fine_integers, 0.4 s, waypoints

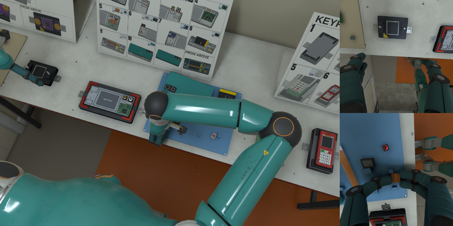R 378 -65 854, 0 -1 -100, -99 11 0, 12, tips 0 -16 129, 12 13 130, -12 13 130. L 380 393 990, 1 -1 -100, 0 -100 1, 126, tips 0 75 145, 12 -74 147, -12 -74 147. Base. Camera 134 -175 1794, 31 10 -94, 29 -96 -1
37768,-6525,85435,20888,-23352,161,1222,0,-1597,12932,1152,1338,13040,-1151,1332,13028,37989,39255,99019,31327,11,113,12610,0,7514,14545,1151,-7404,14655,-1152,-7405,14655,0,0,0

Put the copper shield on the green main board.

37769,-6540,87204,20889,-23349,160,809,0,-1318,12848,1151,1129,13024,-1152,1123,13018,37980,39246,99048,31328,12,115,12610,0,7514,14545,1151,-7404,14655,-1152,-7405,14655,-5,-12,0
